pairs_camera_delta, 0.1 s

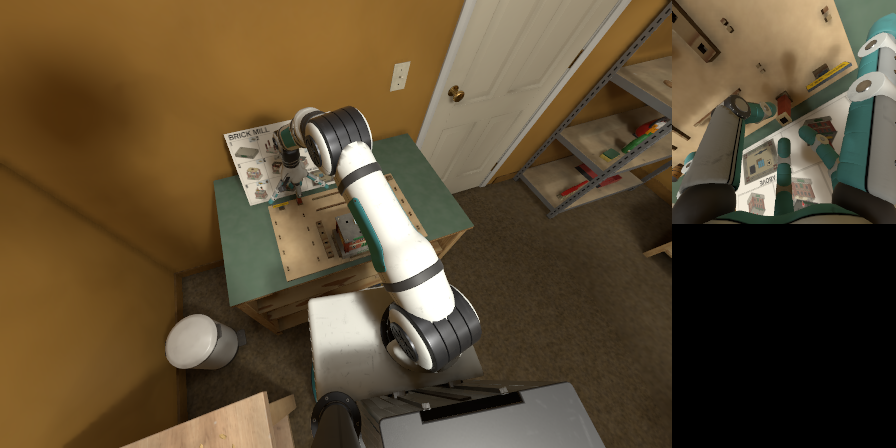R -156 -140 1029, 0 51 86, -33 -81 48, 40, tips 0 -29 147, 111 -36 130, 16 22 146, -16 23 146, -112 -37 129. Base. Camera 920, 0 -51 -86

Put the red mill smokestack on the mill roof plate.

position x=+0 y=+4 z=+7 grip=-7 thumb thumb_x=+0 thumb_y=+5 thumb_z=+0 index index_x=+1 index_y=+0 index_z=-1 middle middle_x=-3 middle_y=-4 middle_z=+0 ring ring_x=+2 ring_y=-4 ring_z=+0 little little_x=+0 little_y=+1 little_z=+0 | base forward=+0 left=+0 turn_left=+0.0
